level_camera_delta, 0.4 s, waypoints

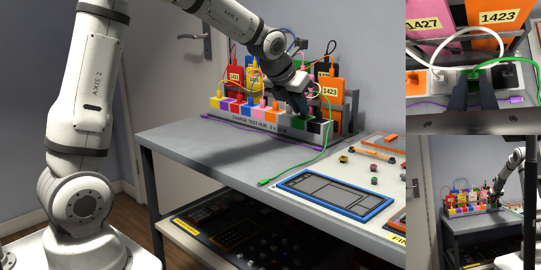R 235 286 954, 45 82 36, 63 0 -78, 15. Base. Camera 1152, -2 34 94, 100 7 0

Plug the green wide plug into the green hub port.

R501520501500500501486
